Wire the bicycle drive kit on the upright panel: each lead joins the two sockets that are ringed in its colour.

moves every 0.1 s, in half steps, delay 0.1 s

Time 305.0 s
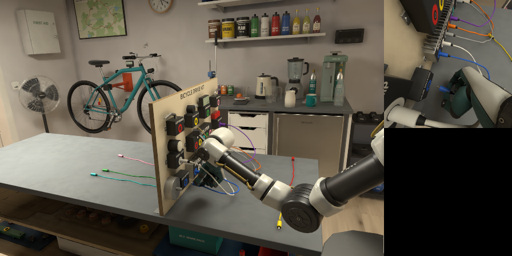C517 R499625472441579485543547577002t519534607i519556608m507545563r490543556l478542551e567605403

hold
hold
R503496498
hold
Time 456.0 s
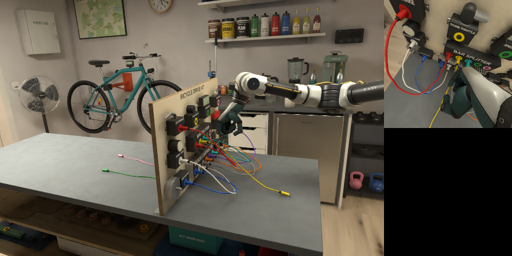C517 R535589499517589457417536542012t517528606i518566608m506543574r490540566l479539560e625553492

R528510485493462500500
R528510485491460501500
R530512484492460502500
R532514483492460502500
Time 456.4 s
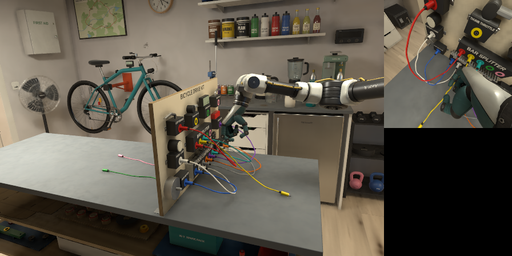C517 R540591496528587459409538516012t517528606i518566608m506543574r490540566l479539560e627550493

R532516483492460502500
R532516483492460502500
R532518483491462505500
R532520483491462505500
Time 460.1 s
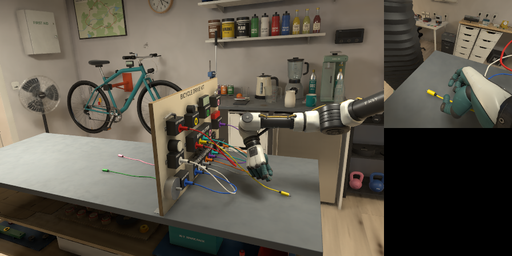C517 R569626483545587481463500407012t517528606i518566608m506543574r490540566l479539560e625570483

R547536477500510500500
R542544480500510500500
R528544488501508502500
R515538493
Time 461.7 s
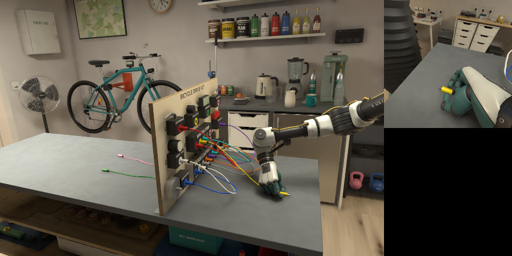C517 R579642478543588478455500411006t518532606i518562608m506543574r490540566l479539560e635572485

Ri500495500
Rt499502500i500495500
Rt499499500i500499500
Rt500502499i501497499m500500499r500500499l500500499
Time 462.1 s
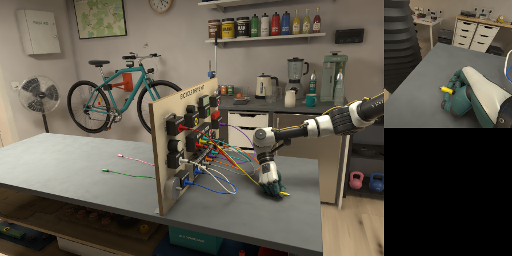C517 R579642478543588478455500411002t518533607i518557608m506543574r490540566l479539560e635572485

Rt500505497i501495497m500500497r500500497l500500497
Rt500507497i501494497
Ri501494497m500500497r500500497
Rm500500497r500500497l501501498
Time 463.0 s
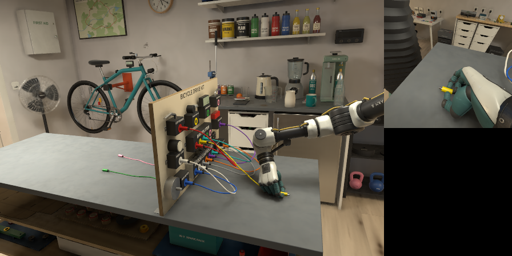C517 R579643478543588478455500411001t518535605i519557607m506544567r490540560l479541554e635573485

R501476497t501509496m500500497r500501498l500501498
R501464497t501506498i501494497m500501498
R497454499503504498500t500505498m500501498r500501498l500501498
R489446502509510495500m500501499
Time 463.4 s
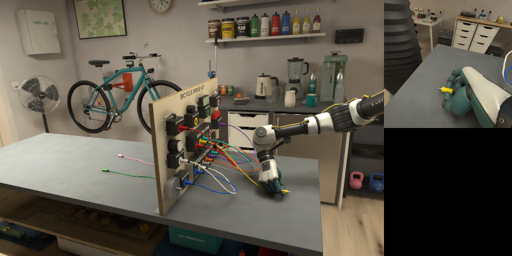C517 R579639478543587478455500411001t518535606i521556608m506544564r490541557l478541552e636570487

R481448504514518492500r500501499
R476458503519524489500r499502500
R478472502521530488500
R478482502522530487500
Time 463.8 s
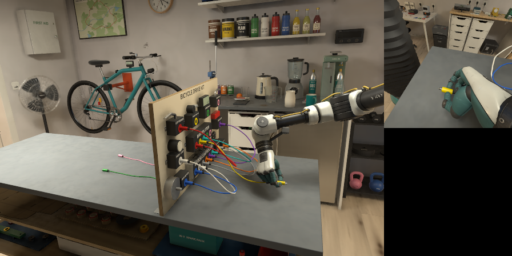C517 R576630479546587481446510416001t517534606i519556608m506545563r490542556l478542551e637561492

R481488504523532488500
R480490502523532488500
R483492503523532488500
R485494502522532489500
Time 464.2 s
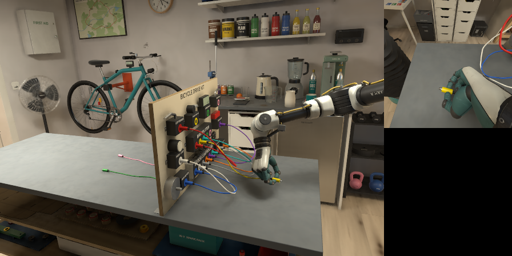C517 R572628481549586484431527432001t517534606i519556608m506545563r490543556l478542551e638556494

R488494503523532491500
R489494502523532491500
R489494502523532491500
R489496502523534491500
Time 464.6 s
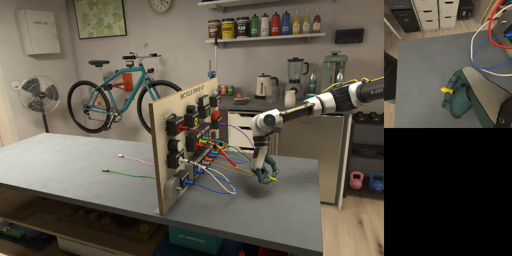C517 R569627481552584486421541454001t517534606i519556608m506545563r490543556l478542551e638553495

R492496502522534494500
R494496501522534494500
R492494502523534496500
R491494501521534497500
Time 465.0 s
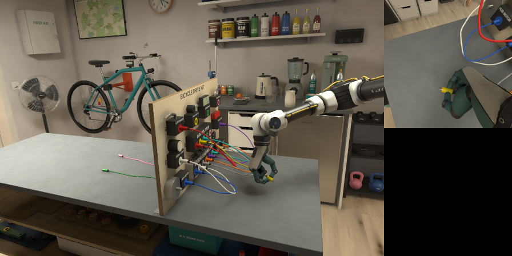C517 R567627482553584486416550480001t517534606i519556608m506545563r490543556l478542551e639551495

R492494502521536499500
R494494501521536499500
R492492502520536502500
R489492502518536503500
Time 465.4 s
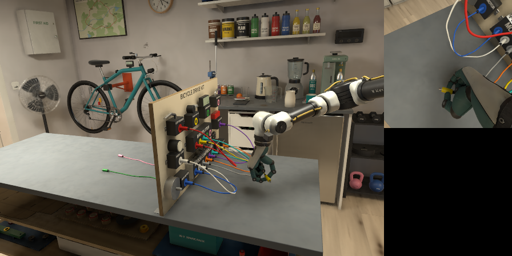C517 R565626483551585486415552508001t517534606i519556608m506545563r490543556l478542551e640551495

R488490503517536506500
R488490500519536508500
R487488501518534510500
R485486502516534511500
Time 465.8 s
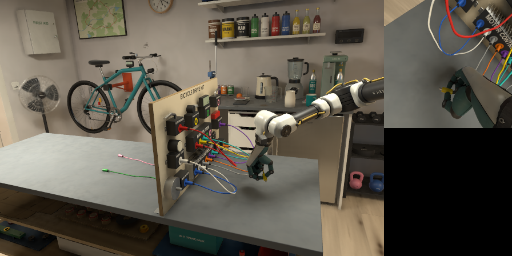C517 R563625484544589485418546535001t517534606i519556608m506545563r490543556l478542551e641554495

R483482503515534514500
R482480501515534517500
R481478500515534517500
R478476499513534518500
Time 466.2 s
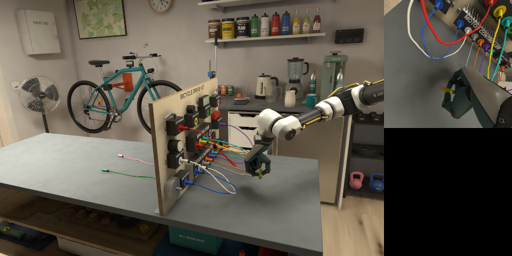C517 R559623485532594485425534557001t517534606i519556608m506545563r490543556l478542551e642556494

R477474500512532521500
R478472502513532522500
R479472503513530522500
R479470503512530523500
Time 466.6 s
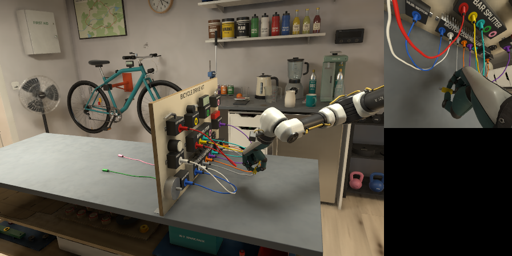C517 R554618485515598488437519575001t517534606i519556608m506545563r490543556l478542551e642565490

R480468505510530524500t501505498
R478466506510532524500i500495498
R477466509510532524500
R477466509510530524500i501494497
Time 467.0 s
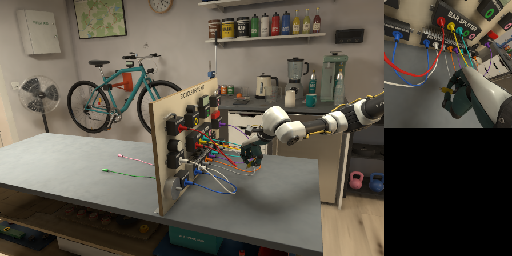C517 R549612487497600494453504588001t517534606i519557608m506545563r490543556l478542551e642572486

R477462512510530524500
R475462513510530524500
R473460514510530524500
R473458514510530524500
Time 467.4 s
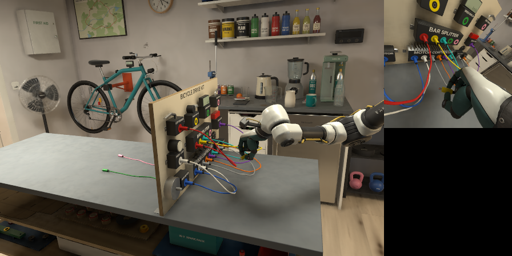C517 R544606490480598503473492596001t517534606i519557608m506545563r490543556l478542551e638582478

R473454514510532524500
R470450513508532525500
R469448511507534524500
R467444511506534522500
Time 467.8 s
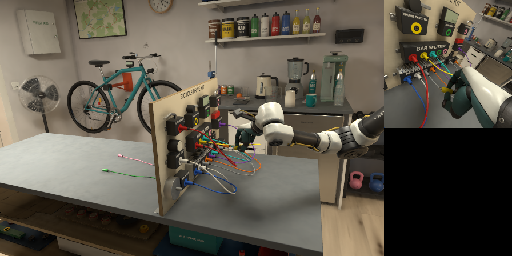C517 R538597494465593514496483599001t517534606i519556608m506545563r490543556l478542551e629589469

R467438511507534519500
R466432509506536517500
R468424510502538515500
R469416507500538512500
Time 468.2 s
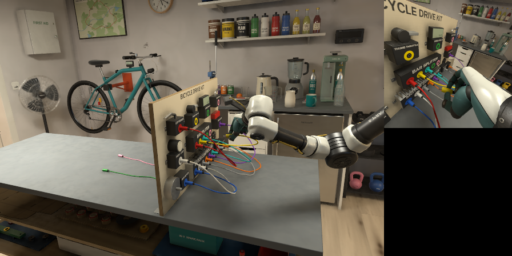C517 R531585497458587527521481596001t517534606i519556608m506545563r490543556l478542551e615590459

R466424509497534507500
R454448513494528501500
R449480519495518499500
R451508520
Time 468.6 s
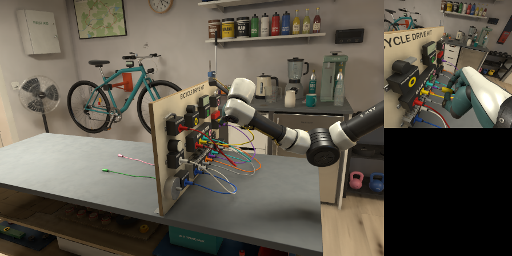C517 R523572499461585534544485588001t517534606i519556608m506545563r490543556l478542551e595581450

R462520518
R469516514t501507497i501493496
R479504508t501508496i501492495
Rt501505498i501494497r500500499
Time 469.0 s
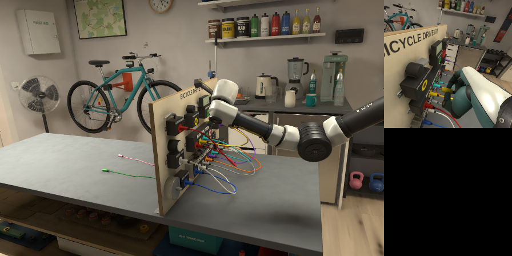C517 R514575503463586535547485587001t517534606i519556608m506545563r490543556l478542551e589576446

hold
R503496498
Rt500505498
hold
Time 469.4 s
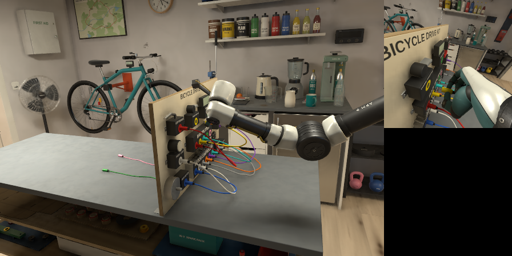C517 R513575504463586535547485587001t517534606i519556608m506545563r490543556l478542550e588575446

hold
R484496505501504502500
R468496510501506502500
R468494510
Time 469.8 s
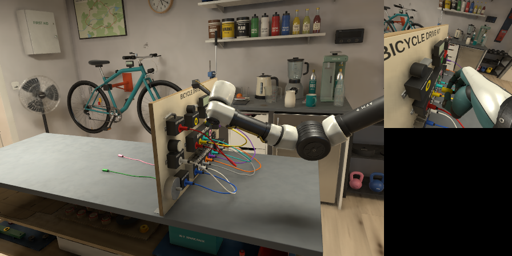C517 R512575504463586535548485587001t517534606i519556608m506545563r490543556l478542550e587574445

R480496505500502500500
R489494504
R490496503
R490494503
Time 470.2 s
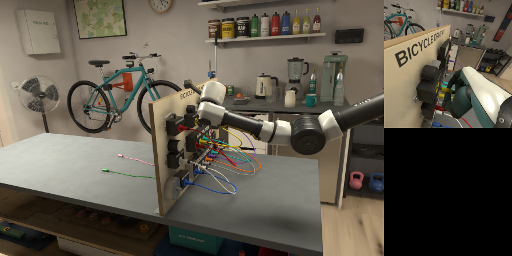C517 R506575506463586536550485585001t517534606i519556608m506545563r490543556l478542550e582569443

R492496502
hold
Rt502506498i501492496
Rt502507497i501491495
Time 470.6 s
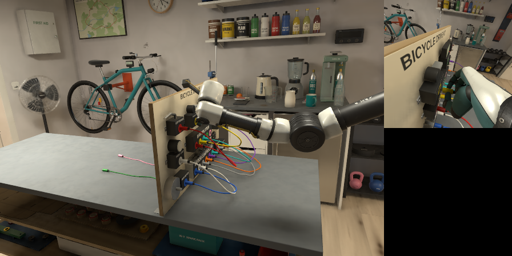C517 R505575507463586536550485585001t516535606i519556608m506545563r490543556l478542550e581567443

Rt503509497
Rt503510496i502490494
Rt503511495i503489493
R503498498
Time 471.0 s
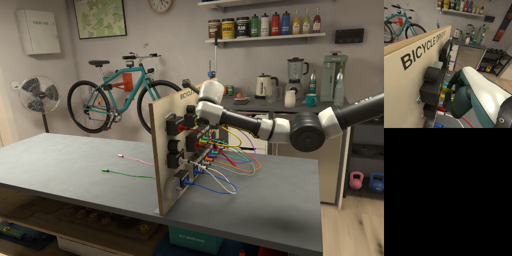C517 R505575507463586536550485585001t516535606i518556608m506545563r490543556l478542550e581567443

R509496495
R514494492
R515492491t502508497i500491495
Rt501505498i498494497
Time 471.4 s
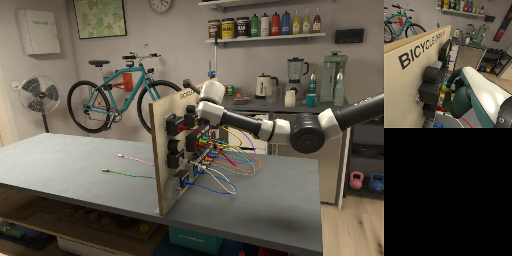C517 R506575506463586536550485586001t517535606i521556608m506545563r490543556l478542550e582568443

hold
R505494497
hold
hold
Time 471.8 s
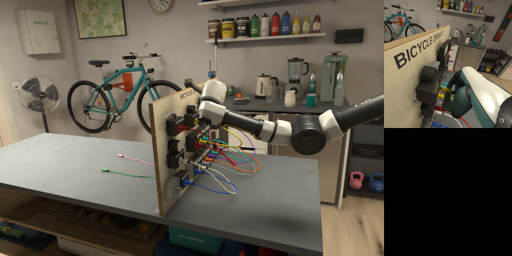C517 R507574506463586536550485586001t517534606i518556608m506545563r490543556l478542550e583569444

R500496500500496500500
R498494501500492500500
R495494503500492500500
R492496502
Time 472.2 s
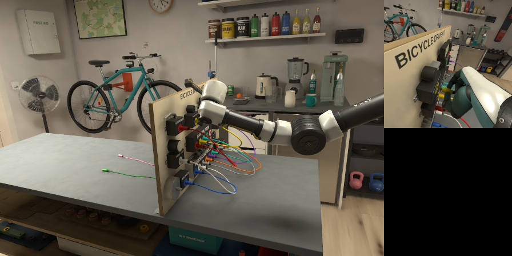C517 R507574506462586535548485587001t517534606i518556608m506545563r490543556l478542550e583569444

R489498502
R491496501
R494496501
Rt502506497i502493496
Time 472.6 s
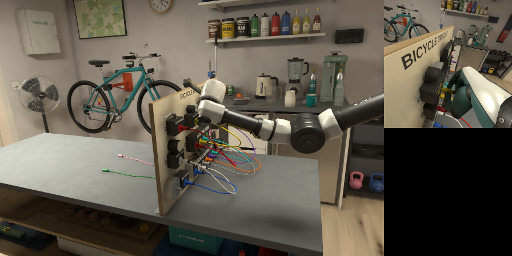C517 R505574507462586534546485587001t517534606i518556608m506545563r490543556l478542550e582568444

Rt502508497i502492495
Ri502491495
Rt502510496i501490494
Rt503511495i502488493l500500501
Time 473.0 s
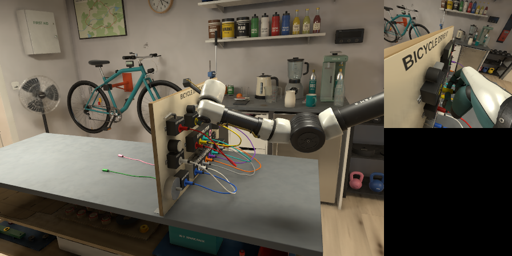C517 R505574507462586535546485587001t516535606i519556608m506545563r490543556l478542550e582567444

R493498500t504518490i504482488m500500501r500500501
R485500502t505523486i505478484
R478500502
R474498504i505478483m500500499r500500499
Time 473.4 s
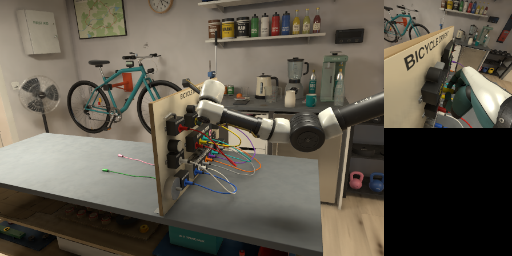C517 R504574507462586535546485587000t515535605i519556608m506545563r490543556l478542551e581567443

R478496502
Rt506522486i505478484
R491494501
R498494501500498500500
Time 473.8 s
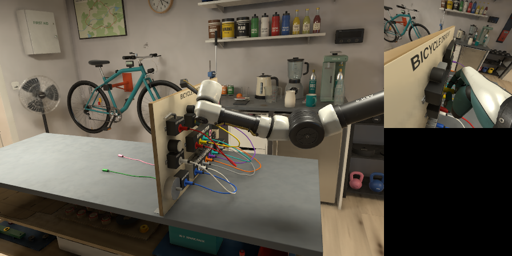C517 R503575508462586535547485587000t514536605i518557608m506545563r490543556l478542551e580564443

R500494500
hold
hold
R501494497t505519488i504480486
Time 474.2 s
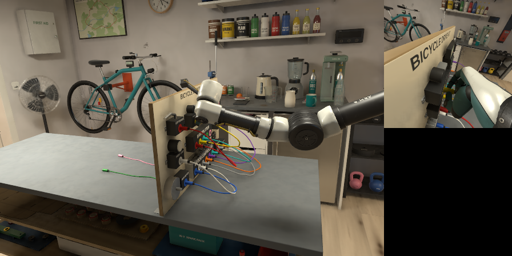C517 R503575508462586534546485587000t514536605i518557608m506545562r490543556l478542551e580565443

R503494498t502508496i502491495
Rt500499500i500501500
Rt499497500i499503500
R502494496t500495500i499505500
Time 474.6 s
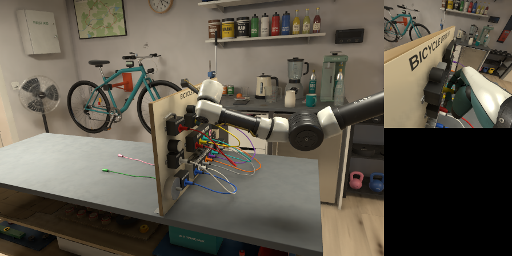C517 R503574508462586534546485588000t515535606i519557608m506545562r490543556l478542551e581566443

R505492497t501493500i499507499m500499504r500500503l501498502
R507490496t502496501m500499506r500499504l500499503
R509484495t503499501i500503500m500501507r500498507l501498506
R513476490m500500506
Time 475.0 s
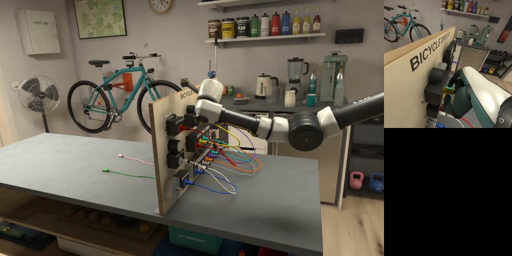C517 R503574507462586534546485588010t515529606i518564608m506544566r490542558l478540553e581566443

R518464483i500499500m500500505r500500503l500500503
R524448469502498499500m500499504r500500502l500500502
R526438454501496497500t500498500i500501500r500500502
R520446425501490495500
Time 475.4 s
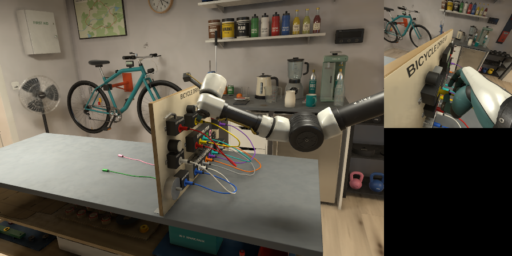C517 R506568505462586534546485588010t517529606i518565608m506544573r490541563l478540558e581567443

R508464400504482491500r500500502l501500501
R493486383504476488500r500499501
R485496381503474486500
R481508383503472486500
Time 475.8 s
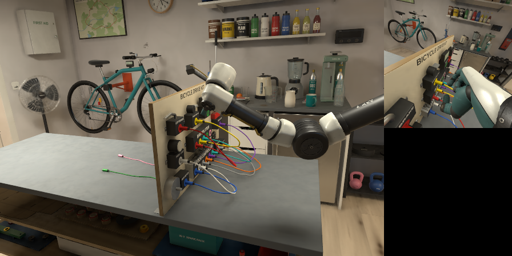C517 R508561487463587532535481592012t517528606i518566608m506543574r490541566l479539559e580570434

R480516384502472485500
R480524389501472486500
R478530390501472486500
R477540392502472487500
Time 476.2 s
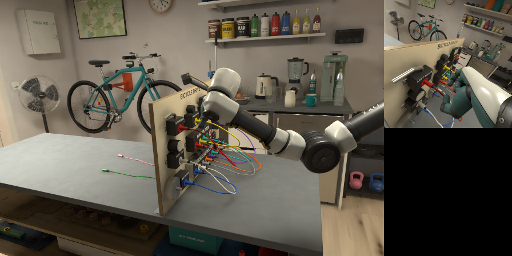C517 R503564464467590527515477596012t517528606i518566608m506543574r490540566l479539559e580574419

R476546393501474486500
R477548395499474487500
R478550397499472487500
R481552397500472488500
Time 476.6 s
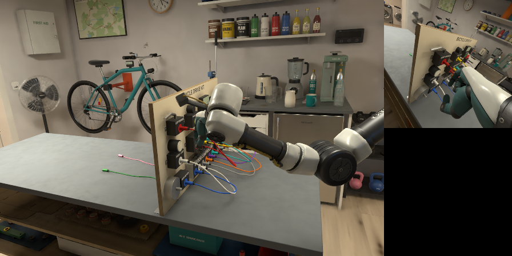C517 R499573443471593522495476597012t517528606i518566608m506543574r490540566l479539559e582576406

R483550405500474488500
R486542418500478488500
R490534433499482491500
R493524449500486496500
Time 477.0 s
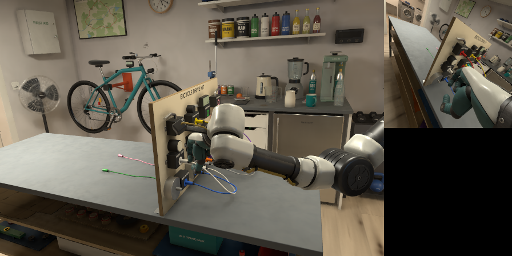C517 R495584424476596517476477594012t517528606i518566608m506543574r490540566l479539559e586577396

R496520463500490496500
R498510478499494498500
R501500490
hold
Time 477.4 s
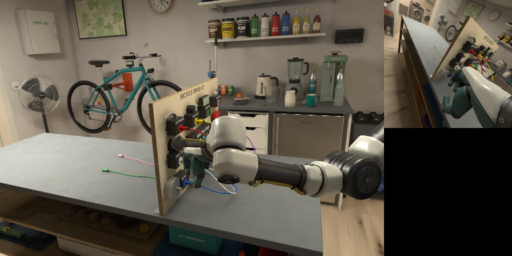C517 R493588416478596515468478592012t517528606i518566608m506543574r490540566l479539559e587576392

hold
R503496498
B502502498
B508509492
B517519483
